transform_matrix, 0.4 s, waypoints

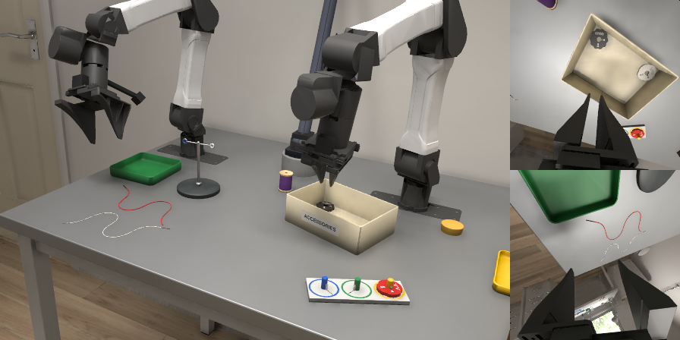R 338 -338 918, 46 31 -83, -11 95 29, 75. L 273 162 909, -1 -14 -99, -3 99 -14, 17. Camera 1087 417 1257, -83 -42 -37, -47 88 4
right matrix: -0.881 -0.111 0.460 0.338 0.043 0.949 0.311 -0.338 -0.471 0.294 -0.832 0.918; gripper: 0.075
left matrix: -0.999 -0.031 -0.006 0.273 -0.030 0.990 -0.135 0.162 0.011 -0.135 -0.991 0.909; gripper: 0.017

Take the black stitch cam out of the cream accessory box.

left matrix: -0.964 0.210 -0.165 0.233 0.211 0.977 0.008 0.120 0.163 -0.027 -0.986 0.894; gripper: 0.000
